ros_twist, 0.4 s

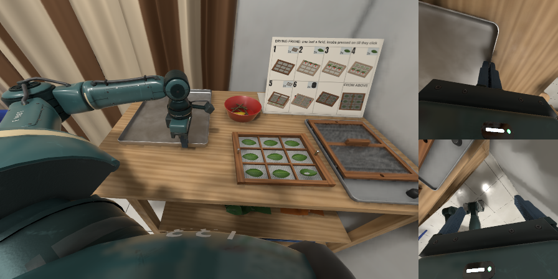R 418 -360 130, 0 0 -100, 0 -100 0, 110. L 379 317 21, -1 0 -100, -87 -48 1, 3. Base. Head 32 44. Camera 99 43 408, 61 38 -70, 53 -85 0

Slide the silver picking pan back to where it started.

right_twist: {linear: {x: 0.000, y: 0.000, z: 0.000}, angular: {x: 0.00, y: 0.00, z: 0.00}}
right_gripper: {position: 0.110}
left_twist: {linear: {x: 0.009, y: 0.007, z: 0.000}, angular: {x: 0.00, y: 0.00, z: -0.02}}
left_gripper: {position: 0.022}
cmd_vel: {linear: {x: 0.000, y: 0.000}, angular: {z: 0.000}}
head: {pan: 0.00, tilt: 0.00}
